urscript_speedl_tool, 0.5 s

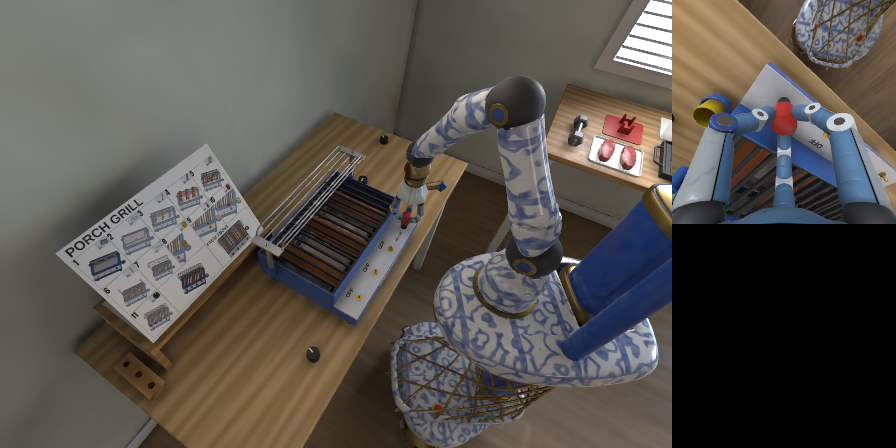R 251 877 758, 4 100 0, -38 1 -93, 23, tips 0 -19 146, 17 9 146, -18 11 145. Base. Camera 1020, 2 77 63, 100 -3 0

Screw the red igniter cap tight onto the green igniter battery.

speedl(in_tool([0.001, 0.004, 0.000, -0.06, 0.02, 1.84]), a=5)
rq_move(239)
set_thumb([0.000, 0.000, 0.000])
set_index([0.000, 0.000, 0.000])
set_middle([0.000, 0.000, 0.000])
set_base([0.000, 0.000, 0.000])
